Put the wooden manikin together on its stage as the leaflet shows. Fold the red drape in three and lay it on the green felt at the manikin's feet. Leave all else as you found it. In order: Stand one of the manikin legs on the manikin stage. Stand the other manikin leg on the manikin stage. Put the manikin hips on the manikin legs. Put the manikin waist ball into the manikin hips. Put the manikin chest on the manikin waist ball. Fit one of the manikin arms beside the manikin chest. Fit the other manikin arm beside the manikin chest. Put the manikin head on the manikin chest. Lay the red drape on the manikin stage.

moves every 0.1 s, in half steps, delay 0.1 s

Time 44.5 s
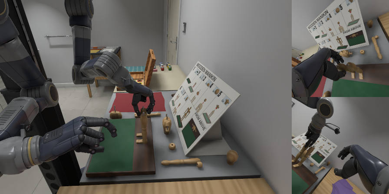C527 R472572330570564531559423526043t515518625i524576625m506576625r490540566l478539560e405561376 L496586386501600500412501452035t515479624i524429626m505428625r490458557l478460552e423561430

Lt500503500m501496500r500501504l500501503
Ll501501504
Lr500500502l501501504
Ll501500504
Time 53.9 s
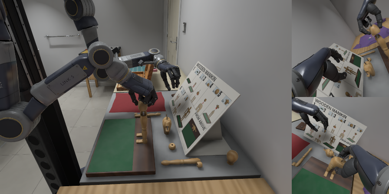C527 R495574382499597524600500504029t516525624i524569625m506569626r490543556l478542551e407564342 L529577425524582448465558574043t515482624i524425626m506424625r490460566l479461560e441563446

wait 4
R498498500
hold
R496498500
hold
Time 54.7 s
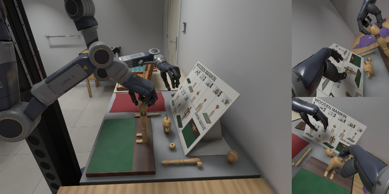C527 R495574382499597524600500504029t516525624i524569625m506569626r490543556l478542551e407564342 L529578425524582448465558574043t515482624i524425626m506424625r490460566l479461560e441563446

R498498500
hold
R498502500498498498500
R498506498498498496500
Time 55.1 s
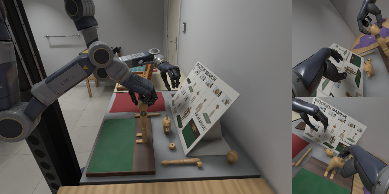C527 R495574382499597523600500505029t516525624i524569625m506569626r490543556l478542551e407565343 L529578425524582448465558574043t515482624i524425626m506424625r490460566l479461560e441563446

R498508498498498496500
R498510498496498496500t500513497m499491497
R498510500
R498508500
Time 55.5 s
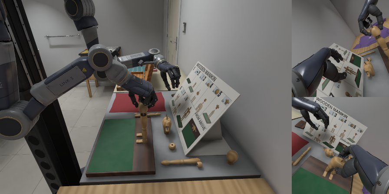C527 R495576382501598521600498506029t515525624i523569625m506569626r490543556l478542551e404565346 L529577425524582448465558574043t515482624i524425626m506424625r490460566l479461560e441563446

R498506500
R498506500
hold
R498500498
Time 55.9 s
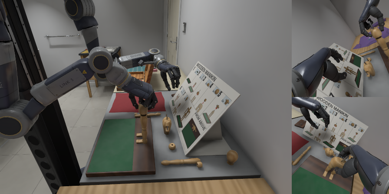C527 R495578382501598521600498506029t515525624i523569625m506569626r490543556l478542551e403565347 L529578425524582448465558574043t515482624i524425626m506424625r490460566l479461560e441563446

hold
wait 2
R498506500500498500500
R498514500
hold
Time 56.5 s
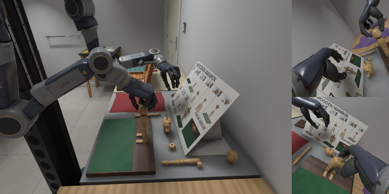C527 R495579382501598521600498507029t515525624i523569625m506569626r490543556l478542551e402565348 L529578425524582448465558574043t515482624i524425626m506424625r490460566l479461560e441563446

R498502500
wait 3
R498500498t500507499i500497500m500496499
Rt499500500i500499500m500499500
Rt500499500i500502500m500502500
Rt500498500i500503500m500503500
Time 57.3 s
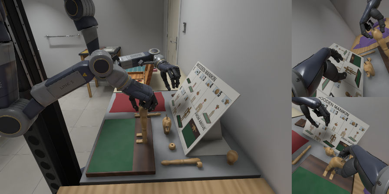C527 R495580382501598521600498507030t515524624i524570625m506569626r490543556l478542551e402565348 L529577425524582448465558574043t515482624i524425626m506424625r490460566l479461560e441563446

Rt500497500i500504500m500504500
R498500500t500492500i500508500m500509500r500499502l500499501
Rt500491500m500509500r500496504l501497503
Ri500505500r500499505l500499504
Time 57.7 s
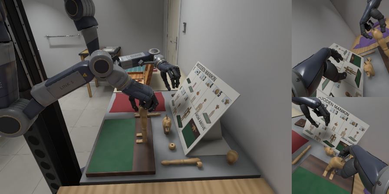C527 R495580382501598521600498507042t515519624i524576625m506576626r490543557l478541551e402565348 L529578425524582448465558574043t515482624i524425626m506424625r490460566l479461560e441563446

Ri500502500r500499503l500499503
Ri500501500r500500506l500500506
hold
Rm501500499r500499505
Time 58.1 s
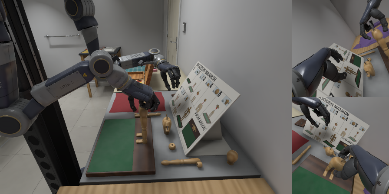C527 R495580382501598521600498507051t515514624i524580625m506581626r490541563l478539557e402565348 L529577425524582448465558574043t515482624i524425626m506424625r490460566l479461560e441563446

R498494498r500500502 L497496492502502500500
R498484496 L496494480506506501500
R498470494 L494492458510512503500e515494485
R497452490 L492490434517518507500
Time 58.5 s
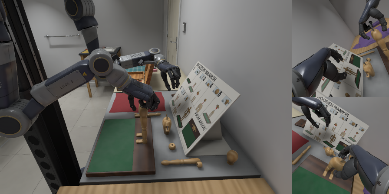C527 R495578381501598521600498507051t515513624i524580625m507580625r490540566l478540559e404565346 L529577423522584450467555577043t515482624i524425626m506424625r490460566l479461560e443562444

R497440486 L491496414521524508500
R497434484e559484441 L490504407523526506500
R496436478 L490514405524526504500
R493444466 L490524407524526504500
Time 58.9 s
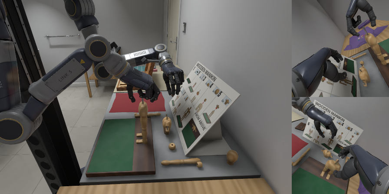C527 R495564378501598521600498507051t515513624i524580625m507581625r490540566l478540559e415562335 L527578404509592461480540589043t515482624i524425626m506424625r490460566l479461560e448560439

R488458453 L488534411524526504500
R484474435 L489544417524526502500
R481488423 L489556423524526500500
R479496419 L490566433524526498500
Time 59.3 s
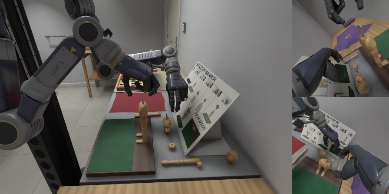C527 R493557366501598521600498507051t515513624i524580625m507581625r490540566l478540559e413562333 L525587385500598478498522598043t515482624i524425626m506424625r490460566l479461560e455556434

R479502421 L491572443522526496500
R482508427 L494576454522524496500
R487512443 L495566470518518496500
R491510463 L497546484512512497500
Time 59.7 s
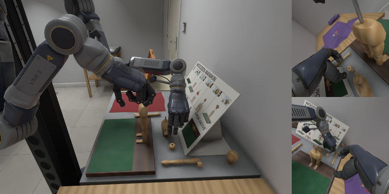C527 R489558349501598522600497507051t515513624i524580625m507581625r490540566l478540559e408563335 L524603374499600496517504598043t515482624i524425626m506424625r490459566l479461560e462550429

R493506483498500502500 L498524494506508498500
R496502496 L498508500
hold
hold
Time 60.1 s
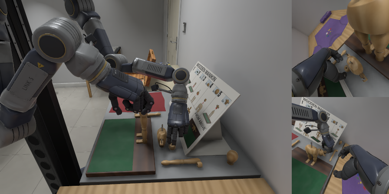C527 R488559345500598521600498507051t515513624i524580625m507581625r490540566l478540559e407563335 L523608373500600500522500598043t515482624i524425626m506424625r490459566l479461560e463549428

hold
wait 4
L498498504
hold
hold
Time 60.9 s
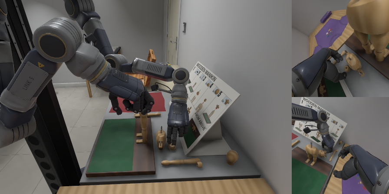C527 R488559345500598521600498507051t515513624i524580625m507581625r490540566l478540559e407563335 L523608373500600500521500598043t515482624i524425626m506424625r490459566l479461560e463549428

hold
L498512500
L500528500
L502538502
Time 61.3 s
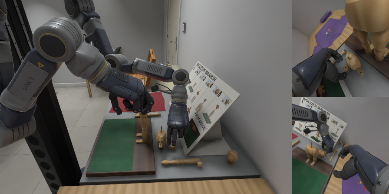C527 R488559345500598521600498507051t515513624i524580625m507581625r490540566l478540559e407563335 L524611373500600500522500598043t515482624i524425626m506424625r490459566l479461560e464548428

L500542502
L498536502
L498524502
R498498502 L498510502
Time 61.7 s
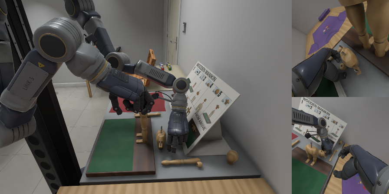C527 R488559345500598521600498507051t515513624i524580625m507581625r490540566l478540559e407563335 L524619373500600500521500598043t515482624i524425626m506424625r490459566l479461560e467546428

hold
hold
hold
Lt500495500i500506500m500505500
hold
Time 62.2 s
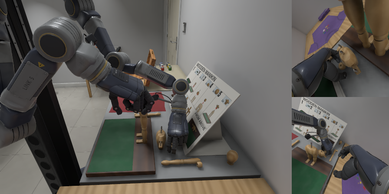C527 R489559345500598521600498507051t515513624i524580625m507581625r490540566l478540559e407563335 L524620373500600500521500598041t515481624i524426626m506425625r490459566l479461560e467546428

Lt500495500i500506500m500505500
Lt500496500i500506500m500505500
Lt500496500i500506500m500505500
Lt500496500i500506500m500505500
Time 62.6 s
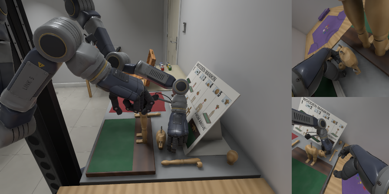C527 R489559345500598521600498507051t515513624i524580625m507581625r490540566l478540559e407563335 L524620373500600500521500598028t515476624i524434626m506432625r490459566l479461560e467546428

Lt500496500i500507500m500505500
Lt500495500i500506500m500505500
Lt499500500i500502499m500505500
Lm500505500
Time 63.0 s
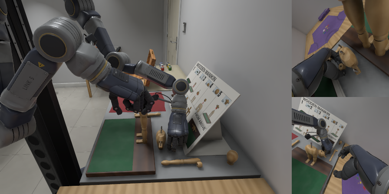C527 R489559345500598521600498507051t515513624i524580625m507581625r490540566l478540559e407563335 L524620373500600500521500598021t515474625i524439626m506438626r490459566l479461560e467546428

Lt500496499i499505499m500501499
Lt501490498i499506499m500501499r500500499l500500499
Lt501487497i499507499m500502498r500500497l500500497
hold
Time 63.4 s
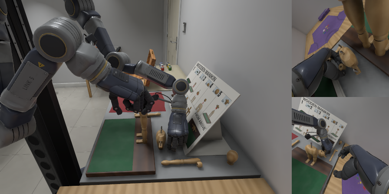C527 R489559345500598521600498507051t515513624i524580625m507581625r490540566l478540559e407563335 L524620373500600500521500598019t514473625i524440626m506438625r490460565l479461559e467546428

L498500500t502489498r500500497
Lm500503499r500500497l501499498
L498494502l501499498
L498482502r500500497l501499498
